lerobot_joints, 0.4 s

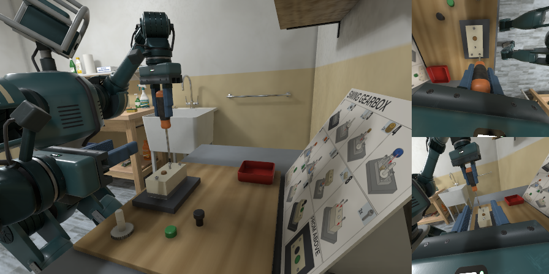R joints 69 87 -79 104 1 63 -100, 410 -261 1050, 17 98 0, 98 -17 -1, 46. L joints 134 0 -115 78 140 -81 129, 416 -57 1081, -1 -2 -100, -91 42 1, 29. Torso joints 335. Base. Camera 641 -580 1159, -20 94 -26, 98 20 -6
{"right_j1.pos": 68.6, "right_j2.pos": 86.6, "right_j3.pos": -78.7, "right_j4.pos": 104.2, "right_j5.pos": 1.3, "right_j6.pos": 62.6, "right_j7.pos": -100.1, "right_grip.pos": 42, "left_j1.pos": 134.2, "left_j2.pos": -0.2, "left_j3.pos": -114.9, "left_j4.pos": 78.2, "left_j5.pos": 140.2, "left_j6.pos": -80.5, "left_j7.pos": 129.0, "left_grip.pos": 26, "t1.pos": 335.5, "forward.pos": 0.0, "left.pos": 0.0, "turn_left.pos": 0.0}

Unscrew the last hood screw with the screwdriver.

{"right_j1.pos": 68.7, "right_j2.pos": 86.5, "right_j3.pos": -78.7, "right_j4.pos": 104.0, "right_j5.pos": 1.2, "right_j6.pos": 62.6, "right_j7.pos": -99.8, "right_grip.pos": 42, "left_j1.pos": 139.4, "left_j2.pos": -3.2, "left_j3.pos": -122.6, "left_j4.pos": 78.9, "left_j5.pos": 147.9, "left_j6.pos": -75.4, "left_j7.pos": 165.2, "left_grip.pos": 1, "t1.pos": 334.5, "forward.pos": 0.0, "left.pos": -0.1, "turn_left.pos": 0.0}
